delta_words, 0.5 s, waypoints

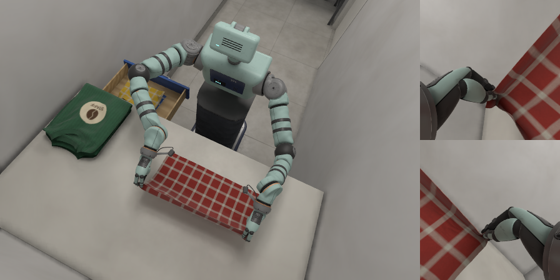R -179 909 251, -19 85 -50, -31 -53 -79, 0, tips 12 38 104, 19 41 105, 4 37 104. L 223 909 65, -14 86 -49, 40 50 77, 0, tips 12 -37 104, 19 -40 105, 3 -40 105. Base. Camera 1898, 9 89 45, 99 -10 0

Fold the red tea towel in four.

R left 2 down 2 near 2 tipaway 0 open 1t506537476i496475484m501489493 L down 2 near 2 tipaway 0 open 1t506464476i495525484m501513492 B500500501
